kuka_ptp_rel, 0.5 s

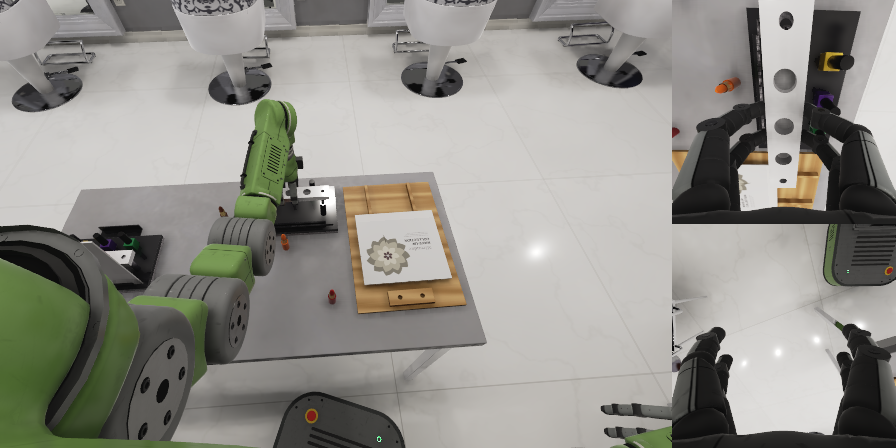R joints 60 -25 71 61 128 137 -23, 269 -526 150, 0 0 -100, -1 100 0, 126, tips 18 -74 147, 18 74 147, -18 74 147, -18 -74 147. L joints 12 33 15 52 136 125 -35, 617 309 127, -1 0 -100, 94 35 -1, 34, tips 18 25 146, 18 -25 146, -18 -25 146, -18 25 146. Torso joints 801. Base. Head 16 56. Camera 102 20 836, 53 16 -83, 28 -96 0

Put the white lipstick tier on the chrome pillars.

R: PTP_REL {A1 -0.05, A2 0.05, A3 -0.03, A4 -0.03, A5 -0.01, A6 -0.01, A7 0.05}
L: PTP_REL {A1 0.11, A2 0.13, A3 -0.57, A4 -0.17, A5 0.85, A6 -1.21, A7 0.40}
L: GRIP(18.7)
